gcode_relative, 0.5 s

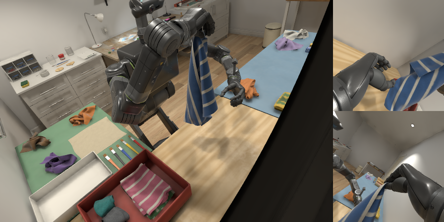R 420 -58 1386, -10 69 -72, -11 71 70, 0, tips 14 42 126, 20 51 126, 4 50 127, -12 47 122, -27 49 109. L 445 77 1042, -6 -100 0, -100 6 0, 40, tips 15 -20 124, 21 -74 125, 4 -75 125, -12 -75 122, -27 -77 109. Base. Camera 841 -563 1619, -63 44 -64, 68 72 -17

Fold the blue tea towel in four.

T1 G91 G1 X1.3 Y0.4 Z0.1 A0.2 B0.1 C-10.6 S0.2
T2 G91 G1 X-2.5 Y5.7 Z18.8 A0.0 B0.1 C2.2 S39.7
